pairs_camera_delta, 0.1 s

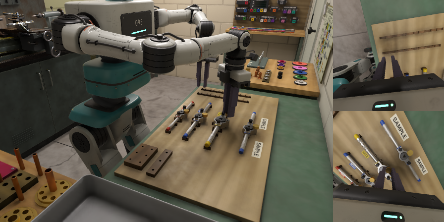R 228 3 889, 0 90 44, 34 42 -84, 20. L 172 -130 1171, 0 89 45, 90 19 -39, 21. Base. Camera 483, 0 -90 -45

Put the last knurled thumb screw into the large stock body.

R: position x=+1 y=+4 z=+2 rotation rx=+0.1 ry=+0.0 rz=-0.2 grip=-8 | L: position x=+0 y=+0 z=+0 | base forward=+0 left=+0 turn_left=+0.0
